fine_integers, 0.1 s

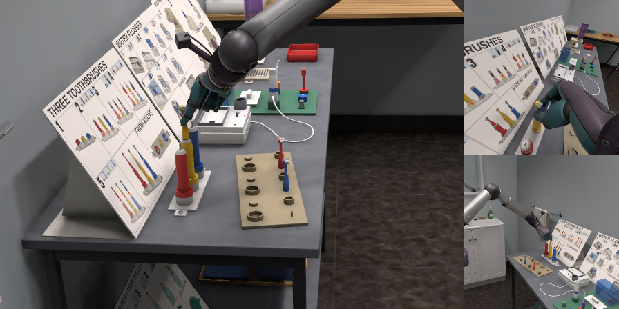R 732 -159 170, 51 -9 -86, -16 -99 1, 0, tips 17 35 124, 16 54 126, 6 45 63, -10 43 56, -22 42 51. Base. Camera 817 1308 718, -11 -91 -40, -99 14 -5
73228,-15932,16984,29730,-2374,8198,0,1713,3495,12449,1615,5427,12607,643,4540,6255,-994,4306,5583,-2178,4150,5113,0,0,0

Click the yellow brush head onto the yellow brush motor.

73254,-15832,16087,29790,-2372,8105,0,1603,4800,12047,1827,4093,12123,643,4454,6290,-1008,4282,5573,-2104,4077,5100,1,-11,0
